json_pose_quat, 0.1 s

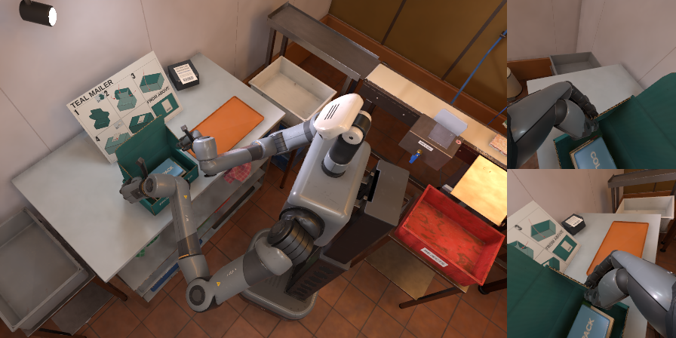R 593 -53 1047, 72 22 -66, -5 -93 -36, 0, tips 16 37 123, 24 52 125, 6 56 126, -13 47 121. L 659 168 1050, 48 -57 -67, -48 -81 35, 1, tips 16 -38 123, 24 -54 125, 6 -57 125, -13 -48 121. Base. Camera 127 543 2156, 13 -48 -87, -91 -40 9
{"right": {"position": [0.593, -0.053, 1.047], "rotation": [0.158, -0.905, 0.092, -0.383], "gripper": 0.000, "thumb": [0.016, 0.037, 0.123], "index": [0.024, 0.052, 0.125], "middle": [0.006, 0.056, 0.126], "ring": [-0.013, 0.047, 0.121]}, "left": {"position": [0.659, 0.168, 1.050], "rotation": [0.256, 0.896, -0.176, 0.316], "gripper": 0.001, "thumb": [0.016, -0.038, 0.123], "index": [0.024, -0.054, 0.125], "middle": [0.006, -0.057, 0.125], "ring": [-0.013, -0.048, 0.121]}, "base": [0.000, 0.000, 0.000]}

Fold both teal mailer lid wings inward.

{"right": {"position": [0.587, -0.043, 1.031], "rotation": [0.166, -0.877, 0.077, -0.444], "thumb": [0.023, 0.072, 0.106], "index": [0.022, 0.032, 0.114], "middle": [0.006, 0.038, 0.118]}, "left": {"position": [0.648, 0.161, 1.033], "rotation": [0.282, 0.865, -0.182, 0.373], "gripper": 0.000, "thumb": [0.022, -0.072, 0.106], "index": [0.022, -0.033, 0.115], "middle": [0.006, -0.041, 0.118]}}
